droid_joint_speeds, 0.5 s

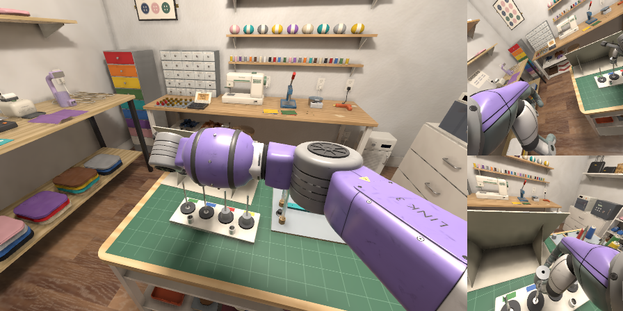R joints 107 7 -89 72 41 -98 138, 641 -11 184, 35 16 -92, 39 -92 -1, 13, tips 15 28 124, 15 67 125, 6 45 63, -10 43 56. L joints 152 88 -84 108 92 -95 20, 401 418 441, 0 0 -100, -100 0 0, 40, tips 15 -9 116, 15 -84 116, 7 -43 74, -10 -40 66. Torso joints 437. Base. Camera 172 -17 561, 83 -16 -54, -19 -98 0

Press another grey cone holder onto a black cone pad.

[-0.04, -0.01, -0.03, -0.01, -0.05, 0.02, 0.03, 1.00, 0.000, 0.000, 0.000, 0.000, 0.000, 0.000, 0.000, 0.000, 0.000, 0.000, 0.000, 0.000, 0.00, 0.00, 0.00, 0.00, 0.00, 0.00, 0.00, 0.59, 0.000, 0.000, 0.000, 0.000, 0.000, 0.000, 0.000, 0.000, 0.000, 0.000, 0.000, 0.000, 0.000, 0.000, 0.000, 0.000]
